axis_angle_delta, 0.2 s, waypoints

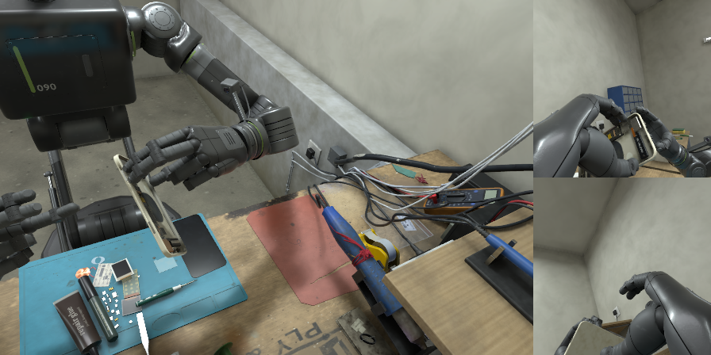R 553 -39 245, 4 95 31, 57 -27 78, 81, tips 15 -1 124, 23 95 125, 6 95 125, -10 40 66, -21 39 60. L 543 83 252, -3 -89 -46, -52 41 -75, 57, tips 14 -14 125, 24 -84 126, 7 -87 126, -10 -43 57, -21 -42 51. Camera 907 36 568, -63 41 -66, 46 88 11

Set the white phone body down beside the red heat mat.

right position: 0.0 -1.9 -0.6; rotation: 0.64 -0.67 0.38 0.1; gripper: 8.0; thumb: 0.0 0.1 0.0; index: 0.0 -0.1 0.0; middle: 0.0 -0.1 0.0; ring: 0.0 0.0 0.0; little: 0.0 0.0 0.0
left position: -1.2 4.1 -2.0; rotation: 0.96 -0.17 -0.22 9.6; gripper: 4.2; thumb: 0.4 -3.5 -0.9; index: -0.1 1.4 -0.2; middle: -0.1 1.8 -0.4; ring: 0.0 0.0 -0.1; little: 0.0 0.0 0.0
